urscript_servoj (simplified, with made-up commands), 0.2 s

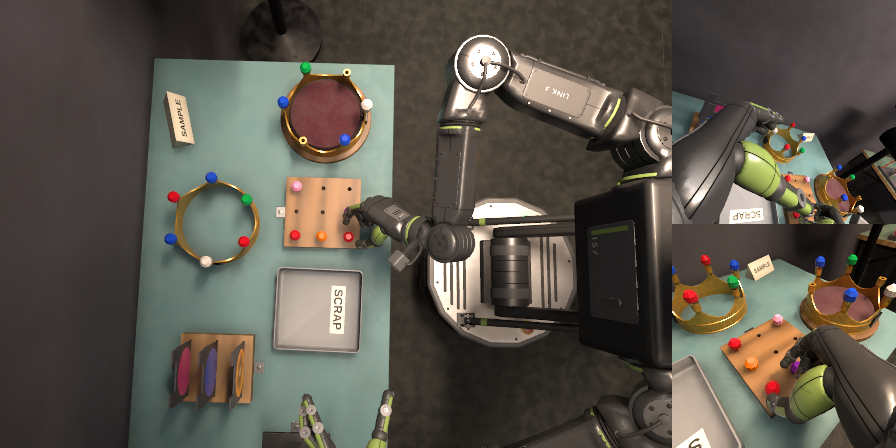R joints 94 24 -101 112 -136 98 -21, 533 -75 70, 50 28 -82, 50 -86 1, 22, tips 15 21 124, 15 72 125, 6 44 74, -10 40 66, -21 39 59. L joints 56 30 1 97 -104 83 -119, 549 193 324, 7 -95 -29, -100 -7 -1, 96, tips 15 12 123, 21 -106 124, 4 -106 125, -13 -107 122, -28 -104 102. Torso joints 355. Camera 568 6 1053, 0 -10 -100, -100 -1 0
right: servoj([1.6484, 0.4268, -1.7615, 1.9531, -2.3691, 1.7159, -0.3592])
right: rq_move(197)
right: set_thumb([0.015, 0.021, 0.124])
right: set_index([0.015, 0.072, 0.125])
right: set_middle([0.006, 0.044, 0.074])
right: set_ring([-0.010, 0.040, 0.066])
right: set_little([-0.021, 0.039, 0.059])
left: servoj([0.9730, 0.5184, 0.0251, 1.6985, -1.8216, 1.4428, -2.0806])
left: rq_move(0)
left: set_thumb([0.015, 0.012, 0.123])
left: set_index([0.021, -0.106, 0.124])
left: set_middle([0.004, -0.106, 0.125])
left: set_ring([-0.013, -0.107, 0.122])
left: set_little([-0.028, -0.104, 0.102])
set_torso([0.355])

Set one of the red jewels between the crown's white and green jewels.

right: servoj([1.6425, 0.4195, -1.7652, 1.9411, -2.3748, 1.7103, -0.3591])
right: rq_move(196)
right: set_ring([-0.010, 0.041, 0.067])
